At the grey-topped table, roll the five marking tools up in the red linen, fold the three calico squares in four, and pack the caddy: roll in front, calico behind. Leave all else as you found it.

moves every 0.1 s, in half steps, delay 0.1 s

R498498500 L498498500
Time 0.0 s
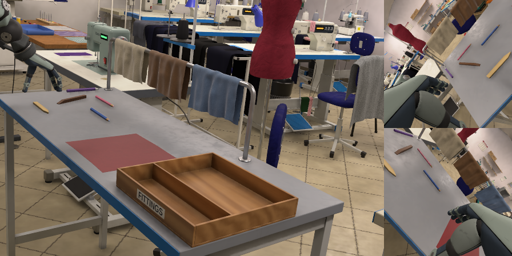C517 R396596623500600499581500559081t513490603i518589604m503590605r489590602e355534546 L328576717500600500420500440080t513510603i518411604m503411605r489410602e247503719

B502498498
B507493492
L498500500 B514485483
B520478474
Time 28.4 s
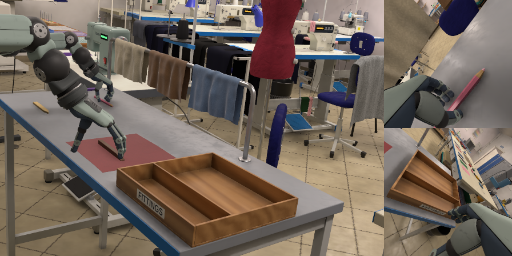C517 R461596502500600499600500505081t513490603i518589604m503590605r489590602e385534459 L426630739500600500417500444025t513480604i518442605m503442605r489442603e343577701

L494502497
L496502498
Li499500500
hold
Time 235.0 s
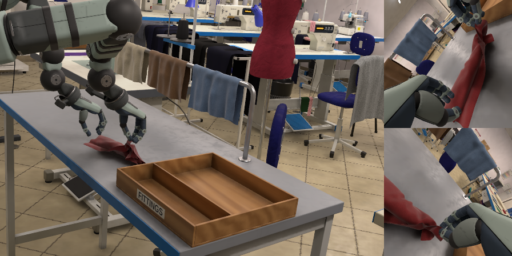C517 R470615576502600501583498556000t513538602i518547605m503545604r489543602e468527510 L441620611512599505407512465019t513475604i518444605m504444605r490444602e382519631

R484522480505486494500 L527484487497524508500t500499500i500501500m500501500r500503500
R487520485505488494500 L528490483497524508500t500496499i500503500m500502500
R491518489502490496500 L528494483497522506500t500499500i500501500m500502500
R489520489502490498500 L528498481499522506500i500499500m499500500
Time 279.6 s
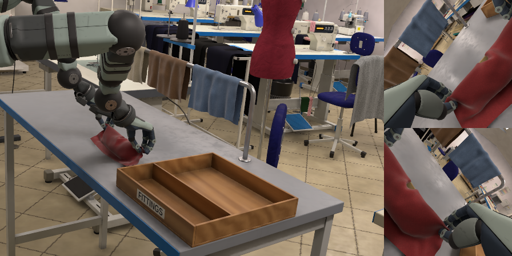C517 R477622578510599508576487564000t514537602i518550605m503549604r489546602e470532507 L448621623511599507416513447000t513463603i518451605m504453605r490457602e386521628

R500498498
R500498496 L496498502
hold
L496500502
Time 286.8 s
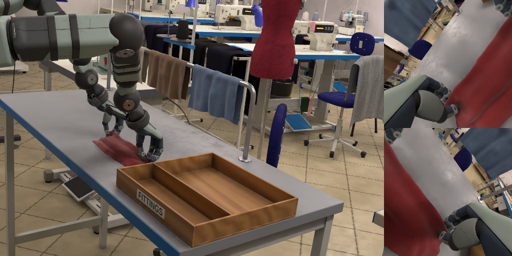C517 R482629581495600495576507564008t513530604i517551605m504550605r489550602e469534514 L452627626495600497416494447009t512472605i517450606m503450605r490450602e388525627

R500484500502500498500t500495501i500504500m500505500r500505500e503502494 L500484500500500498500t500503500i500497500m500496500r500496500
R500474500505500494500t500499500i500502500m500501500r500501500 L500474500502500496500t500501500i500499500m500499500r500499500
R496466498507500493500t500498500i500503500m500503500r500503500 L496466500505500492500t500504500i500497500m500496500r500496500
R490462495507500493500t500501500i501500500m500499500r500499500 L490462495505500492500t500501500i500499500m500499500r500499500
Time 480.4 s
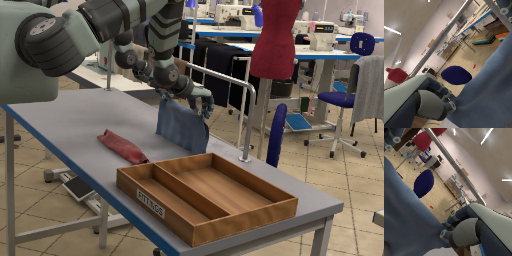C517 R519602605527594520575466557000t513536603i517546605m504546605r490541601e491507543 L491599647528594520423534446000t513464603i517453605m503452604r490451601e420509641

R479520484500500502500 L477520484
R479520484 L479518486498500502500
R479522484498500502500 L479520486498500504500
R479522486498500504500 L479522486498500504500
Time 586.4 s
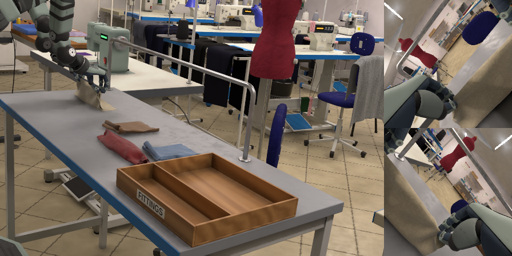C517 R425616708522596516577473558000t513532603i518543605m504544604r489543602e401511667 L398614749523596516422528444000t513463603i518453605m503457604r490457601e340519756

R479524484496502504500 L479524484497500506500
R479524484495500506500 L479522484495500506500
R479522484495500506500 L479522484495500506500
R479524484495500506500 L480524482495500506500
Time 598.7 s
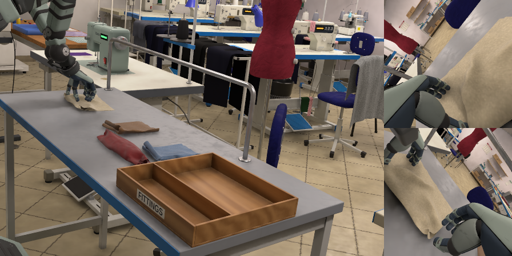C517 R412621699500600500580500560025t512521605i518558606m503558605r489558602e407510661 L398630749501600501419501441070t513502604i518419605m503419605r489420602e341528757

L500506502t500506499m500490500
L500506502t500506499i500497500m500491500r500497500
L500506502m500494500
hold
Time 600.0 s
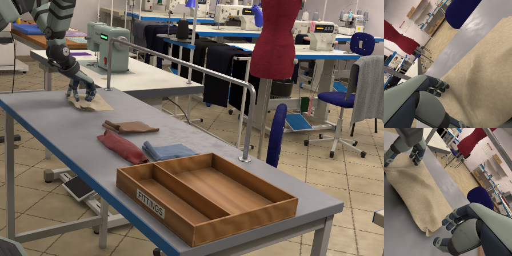C517 R412621699500600500580500560025t512521605i518558606m503558605r489558602e407510661 L399629750502600501419502441078t513506604i518417606m503412606r489417602e342528757

L494484497t500487502i500506501m500505500
L496472496500504502500
L497470494500512502500t500494500i500503500m500502500r500502500
L497474494500520502500t500509498i500496499m500500499r500500499
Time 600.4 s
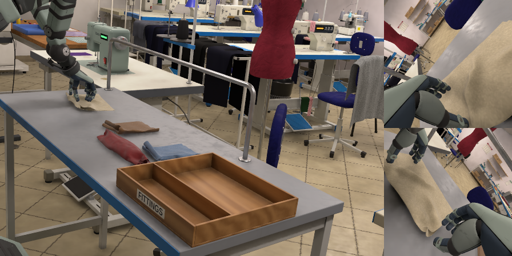C517 R412621699500600500580500560025t512521605i518558606m503558605r489558602e406510661 L399625749500600500417500444061t513493606i518423606m503417606r489420602e339524758

L495476493500526500500t500507498i500499499m500503499r500503500
L495474491500526500500t500504499i500500499m500504500r500504500
L495474491500526502500t500498499m500505500r500505500
L495474491500526502500t500496500i500504500m500505500r500505500
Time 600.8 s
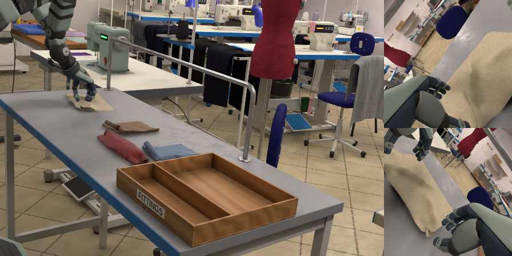C517 R412621699500600500580500560025t512521605i518558606m503558605r489558602e406510661 L398620748499600500408499461064t513498605i518422605m503421605r490424602e334519760

L495478491500520500500t500496500i500505500m500505500
L497484494500514500500t500497500m500505500
L498490496500508500500i500501500m500501500r500501500
Lt500493500i500502500m500502500
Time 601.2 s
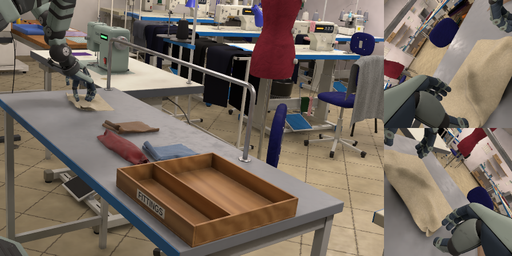C517 R412621699500600500580500560025t512521605i518558606m503558605r489558602e406510661 L397616747499600500404499472055t513494605i518427605m503426605r490427602e330517761

Lt500499500i500501500m500502500
Lt500497500i500503500m500502500
Ri500501500r500501500 Lt500502500i500501500r500501500
R502498504500494500500 L498498496500506500500m500501500
R505496511500484500500m500501500 L499498494500512500500t500501500
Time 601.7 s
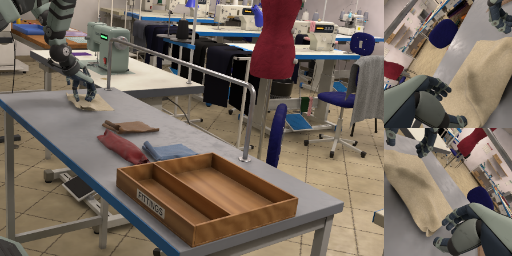C517 R412621699500600500579500561025t512521605i518558606m503558605r489558602e407510660 L397616747499600500404499473051t513492605i518429605m503428605r490427602e330517761

R510492519500474500500t500499500i500501500r500501500 L499498492500518500500m500501500r500501500
R514492525500468500500 L499496488500526500500i500501500m500501500r500501500
R518490526500464500500t500498500i500502500m500502500r500502500 L499496486500528498500t500497500i500502500
R517490528502462500500t500499500i500501500m500501500r500501500 L499496486500528498500t500499500i500501500m500501500r500501500
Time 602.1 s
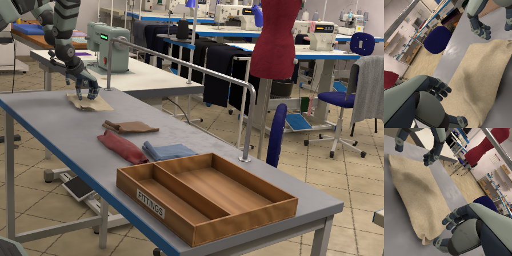C517 R415620704500600500566500575027t512520605i518559606m503559605r489559602e411509654 L397616745499600500401499489051t513492605i518429605m503429605r490428602e328517762

R515490528502464500500t500497500i500502500m500502500r500502500 L499496486498530500500t500498500i500501500r500502500
R514490525500466500500t500499500i500501500m500501500r500501500 L499494486498532500500t500494500i500504500m500503500r500502500
R512492525500468500500t500497500i500502500m500502500r500502500 L500496484500534498500t500499500i500501500m500502500e493510507
R510494525500470500500t501499500i500501500m500501500r500501500 L500498482500536498500t500496500i500502500r500502500
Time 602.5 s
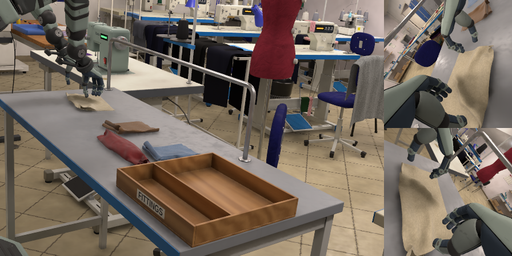C517 R418618710500600500544500590030t512518605i518561606m503561605r489561602e415510650 L397615742499600500401499512045t513489605i518432605m503430605r490430602e326517764

R508496523500472500500t501498500i500502500m500502500r500502500 L502500482500536500500t500501500m500501500
R506496523502472500500i500501500m500501500r500501500 L504500482500536500500m500501500
R504498520502474500500t500498500i500501500m500502500r500502500 L504502482500536500500m500502500r500501500
R504500520500476500500t500499500m500501500r500501500 L504504482500536500500t499500500i500501500r500501500
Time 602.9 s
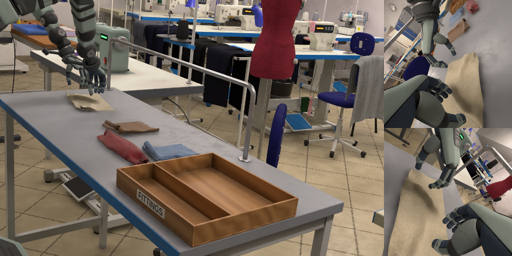C517 R420618716500600500524500597034t513516605i518563606m503563605r489563602e416512649 L398616739500600500408499538044t513488605i518433605m503432605r490432602e328518763

R502502522500476500500t500499500i500501500m500501500 L504504484500536500500
R500502522500476500500 L504506484500536500500t500499500m500501500r500501500
R500504524500474500500t500499500m500501500r500501500 L506506482498534500500
R499504528500472500500i500501500 L508506483498532500500i500501500m500501500r500501500
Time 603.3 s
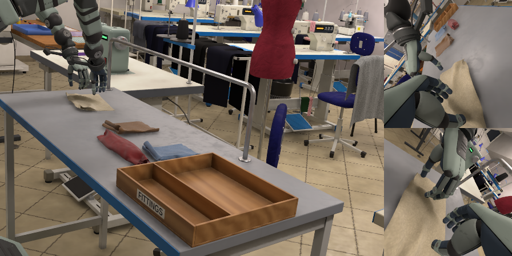C517 R421618721500600500506500600036t513515605i518563606m503564605r489564602e416515652 L399617736499600500422499562042t512488605i518433605m503433605r490433602e332520761

R497506530500470500500t500499500 L508506485500530500500
R497508534500466500500t500499500 L506506484500530500500t500499500m500501500
R497508536500464500500t500499500i500501500m500501500r500501500 L506506484500528500500
R497508536500466500500t500499500 L505506486500528500500
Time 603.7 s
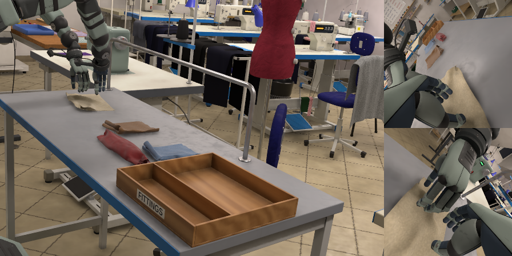C517 R421620728500600499481501598037t513515605i518564606m503564605r489565602e415522657 L401619732499600500438499578041t513488605i518434606m503434605r490433602e337522758

R499506532502470500500t500499500 L503506486500524500500
R497506526502474500500 L503504488500520500500r500501500
R498504518500480498500 L503502492500516500500
R497502512500486498500 L501502494500512498500
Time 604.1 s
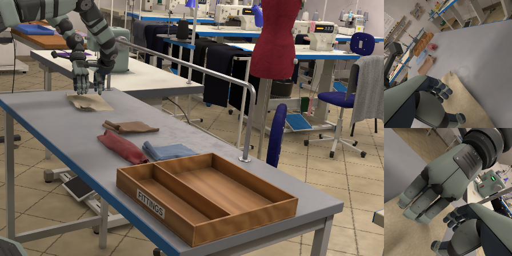C517 R420622735500600500460500592039t513514604i518565606m503565605r489565602e414529662 L402620730499600500453499588040t513487605i518434606m503434605r490434602e341524756

R497500506500494500500
L498500496
hold
hold
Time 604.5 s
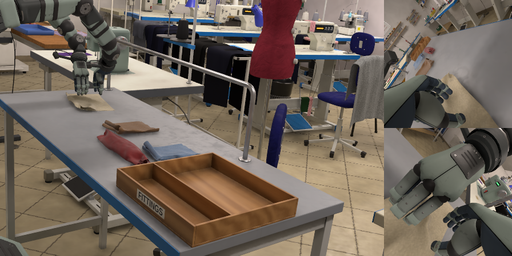C517 R420622737500600499456501590039t513514604i518565606m503565605r489565602e414530663 L402620730500600500456500590040t513487605i518434606m503434605r490434602e342524756

R498504498 L498502498
R500508498 L498508500
R500514498 L498514500
R498518498 L498518498
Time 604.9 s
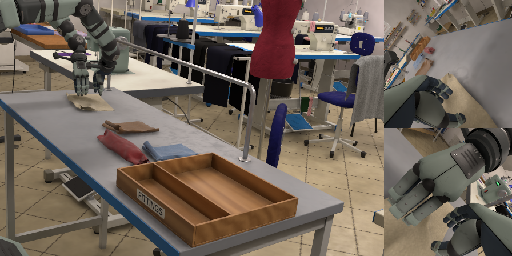C517 R420624737500600499456500590039t513514604i518565606m503565605r489565602e414532663 L402622730500600500456500590040t513487605i518434606m503434605r490434602e342525756

R498518498 L498518498
R498518496 L498518498
R498516496 L498516498
R498514498 L498514498
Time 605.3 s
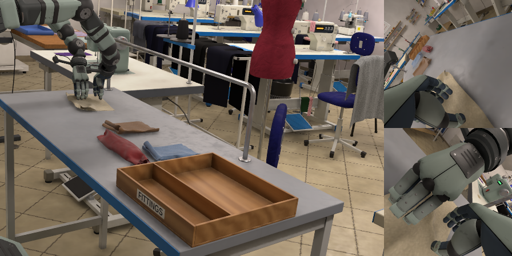C517 R420628737500600499456500590039t513514604i518565606m503565605r489565602e414535664 L402626730500600500456500590040t513487605i518434606m503434605r490434602e344528756

R498510498 L498510498
R498506498 L498506498
hold
hold
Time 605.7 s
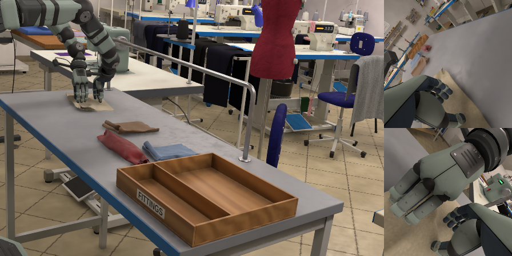C517 R420630737500600500456500590039t513514604i518565606m503565605r489565602e414537664 L402628730500600500456500590040t513487605i518434606m503434605r490434602e344530755

hold
R498502496 L500500498
R498506498 L500506498
R500508498 L498508498
R498508498 L498510498
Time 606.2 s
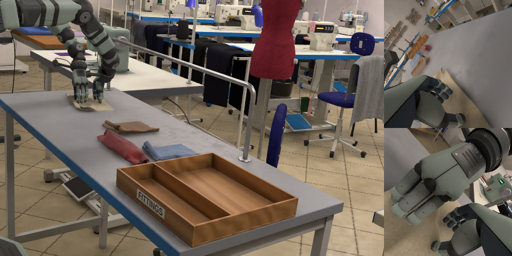C517 R420631737500600500456500590039t513514604i518565606m503565605r489565602e414538664 L402629730500600500456500590040t513487605i518434606m503434605r490434602e344531755

R498508496 L498510498
L498510498
Ri500501500 L498510500500500502500
Lt500498500
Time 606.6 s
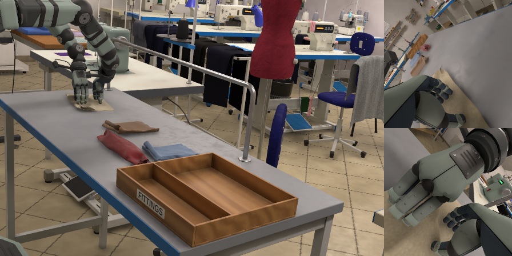C517 R420631737500600500456500590039t512514604i518565606m503565605r489565602e414539664 L402630729500600501456500590041t513488605i518435605m504435605r490434602e345531755

hold
Rm500501500
hold
Ri499502500 Lt500497500
hold
Rt501499500m500501501 L496508500
hold
Rt500502500i500499500r500498500 Lt500498500i500501500r500502500
Rt500506500i500497500m500499500r500495500 L496506500t500494499i500503500m500501500r500506500
Rt501511499i500494500m500498500 Lt501489499i500506500m500503500
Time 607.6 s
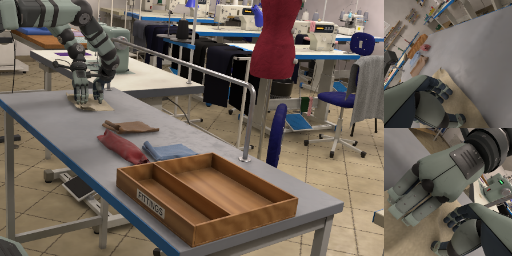C517 R420631737500600500456500590039t513514604i517565605m503565605r489565602e414539664 L402630729500600501456499590040t512488605i518435605m503435605r490435602e345531755

Rt501512498i500493499m500497499r500496500 Lt501488498i500507499
Rt501511498i500493499m500496499r500497500 Lt501490499i500507499m500504500r500503500
Rt500505499r500496500 Li500506499m500504500r500504500
Rt500501500i500498500m500498500 L498506500t500498500
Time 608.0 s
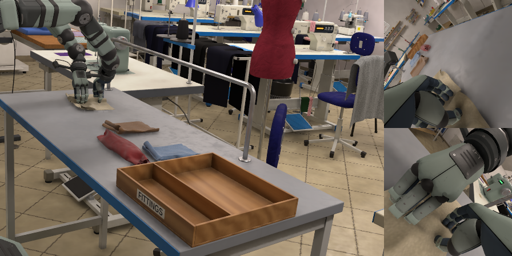C517 R420632737500600500456500590022t514526603i517559604m503562604r489559602e414539664 L402630729500600500456500590023t513476603i518441605m504439605r490441602e345531755

Rt499496501i500501501m500500501r501500500 L498508500t500503500i500500501m500500501r499500500
Rt499493501i500502501m500500501r500503500 Lt499506501i500498501r500497500
R500508496t499493502 Lt499507502i500497501r500496500
Rt500497501m500501501r500501500 L496508502t499505502i500498501m500499501r500499500
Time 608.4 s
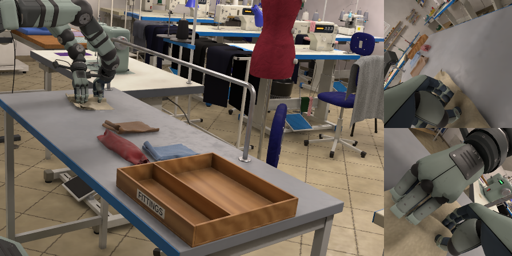C517 R420631737500600500456500590025t513522604i517558605m503561605r489559602e414539664 L403630729500600500456500590023t513478603i518443605m504441605r489441602e345531755

Rt500497501m500499501 Li500497501
Rt500499500i501500500m500497500r500498500 L496508502502500502500t500500501i500501500r500503500
R498508496t500502500i500499500m500499500r500496500 Lt500495499i500504499m500502500r500506500
Rt500507499i500496500m500499500r500495500 Lt500493498i500505499m500503499r500507500
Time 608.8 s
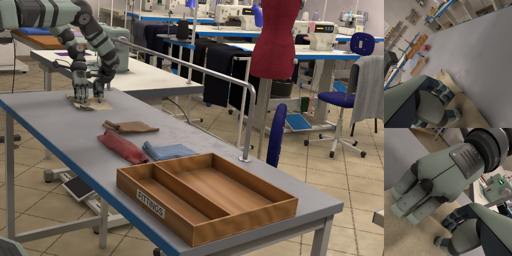C517 R420631737500600500456500590025t513522604i518558605m503559605r489559602e414539664 L403629729500600501456499590023t513478605i517442605m504441605r489442602e345531755

Rt501511498i500495499m500499500 Lt500496499i500503500
Ri500495499m500498500 L496506500t501495499i500503500m500502500
Rt501507498i500495499m500497499r500498500
Rt500504499r500498500 Lt501494498i500504499m500502500r500501500
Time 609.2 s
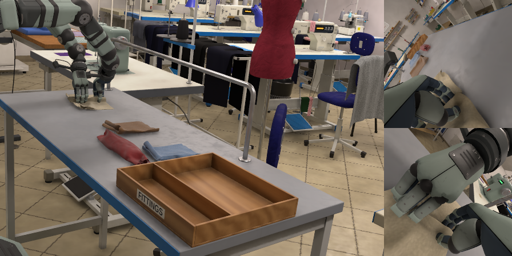C517 R420632737500600500456500590013t514530603i517554604m503558604r489555602e414539664 L402630729500600500456499590014t513472603i517446605m504444604r489448602e345531755

Rm500498500 L496508502t500495499i500504499m500502500r500502500
Rt500503499r500498500 Lt500495499i500504499m500502500
Rt500504499i500497499
Rm500499500 Lt500496499i500503499m500501500r500501500
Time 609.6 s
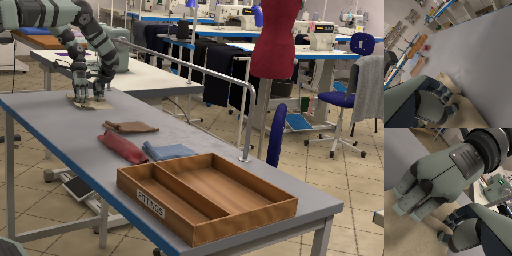C517 R420632737500600500456500590010t514532602i517553604m503555604r489552602e414539664 L402630729500600500456500590006t513467602i518449604m504447604r489450602e345531755

R500508496 L496508502m500501500r500501500
Ri500497500m500499500r500499500
Li500503500r500501500
hold
R499508494t499502500i500498500m500499501r500499500 Lm500501500
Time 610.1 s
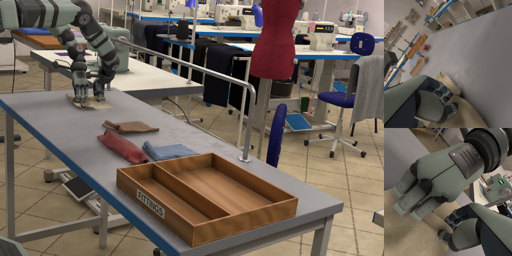C517 R420632737500600500456500590005t514535602i517550604m503554604r489551602e414539664 L403630729500600500456500590005t513467602i518450604m504448604r489451602e345531755

Lt501496499r500501500
Ri500498500r500499500 Li500503499m500502500
Rt500503499i500498500m500499500r500498500
Ri500497500 Lr500501500
Rm500499500 Li500503499
hold
R501508494t500503499r500499500
Rm500499500
hold
Rt500504499i500497499
Rr500499500
hold
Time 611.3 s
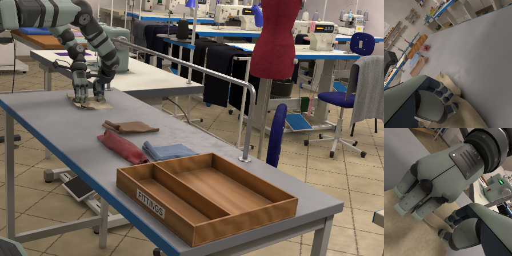C517 R420632737500600500456500590002t514536602i518549604m503551604r489548603e414539664 L403630729500600500456500590005t513467602i518451604m504448604r489452602e345531755

Rm500499500
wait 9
R498502496 L496504502
R498496496 L496498502
R498488496 L496488502
R498478496t500504499i500496499r500499500 L496478500t500496499
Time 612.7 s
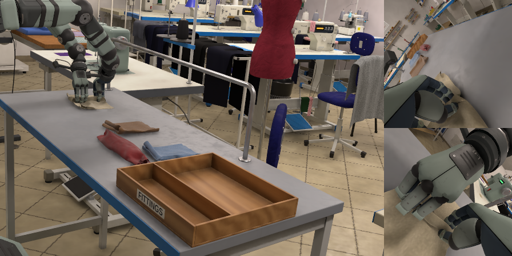C517 R420631737500600500456500590001t514536602i518549604m503550604r489548603e414537664 L402629730499600501456499590003t514466602i518451604m504449604r489452602e345530755

R496468496 L494468497i499503500
R494462497m500499500 L496462498
R492462499502496500500t500505498 L494462497502496500500t500496499m500502500r500501500
R492464501502490502500 L494462497504490502500i500503499
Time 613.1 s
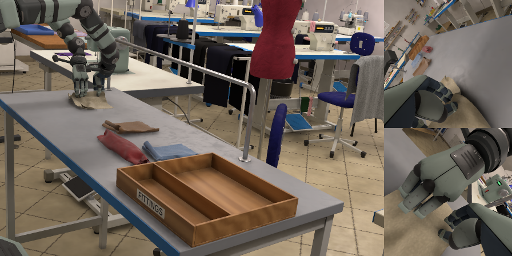C517 R419624737500600500455500589001t514536603i518549604m503550604r489547603e413531663 L402622730499600501455498589002t513465602i517452604m503449604r489452602e342524755

R492464501504488502500r500499499 L494464497504490502500i500504499m500502500r500502500
R490462501504490502500 L494464497504490502500t500495499m500503500
R488462501504490502500 L494464495504490502500m500503499
R488464501502490502500r500499500 L492464495504490502500t500495498i500504499r500501500
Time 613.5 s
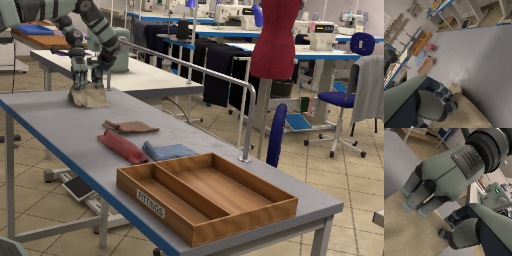C517 R417616737498600502448497586001t514536602i518549604m503550604r489547602e413527662 L401614729497600504448495585001t513465603i517452605m503450605r489454602e339517755

R490464501504488502500 L492466497504490502500t500494498i500505499m500503499r500501500
R490462501504488502500 L494464497504490502500
R492462501506492503500 L494464497506492505500i500505498r500501500
R492462501508494505500 L494462497508494505500m500503499r500501500
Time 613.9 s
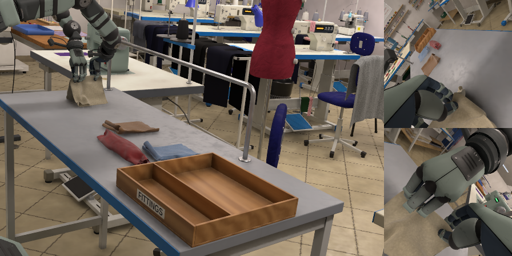C517 R416608738496600505442494581001t514536602i518549604m503550604r489546602e413524661 L399606729495600507442492581001t514465603i518453605m503450605r489455602e336510753

R494464499509498507500 L494462497509496507500i500505498
R496464500509500507500 L496462500511498509500t500494498r500501500
R496468500509500507500 L496470500511500509500m501503499
R496472500509500507500 L498474500509500507500
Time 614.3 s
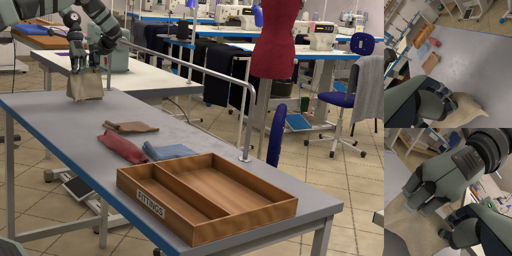C517 R415601739491599512442485580001t514536602i518549604m503550604r489546602e415521657 L398599730489598514441482579000t514465603i518452605m503451605r489456602e336503748

R498480500508500505500 L498480500508500505500
R498486500506500505500 L498484500
L498494500502502502500
L498498500
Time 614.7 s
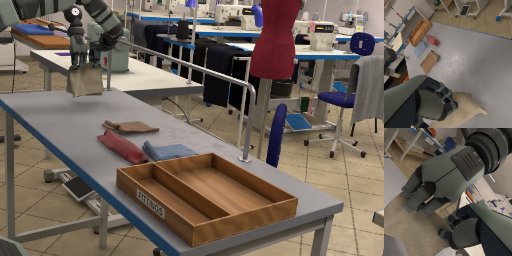C517 R414598740488598516442480579001t514536602i518549604m503550604r489546602e416521655 L398596730487598517442478578000t514465603i518452605m504451605r489456602e336500746

R498498498
L498498498
hold
hold
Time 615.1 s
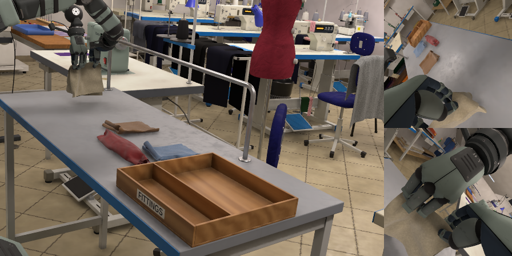C517 R414598740488598516442480579001t514536602i518549604m503550604r489546602e416521655 L398596730486597517442478579000t514465603i518452605m504451605r489456602e336500746

hold
hold
hold
hold
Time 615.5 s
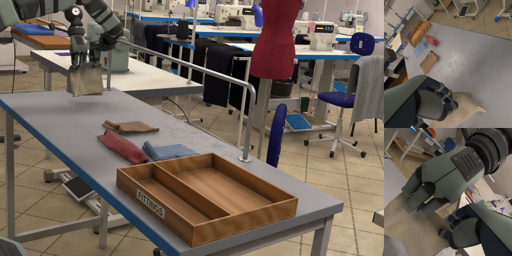C517 R414598740488598516442480579001t514536602i518549604m503550604r489546602e416521655 L398596730486597517442478579000t514465603i518452605m504451605r489456602e336500746

hold
hold
R498504500504500500500 L498504498504500500500
R498508500508500503500 L498508498508500503500
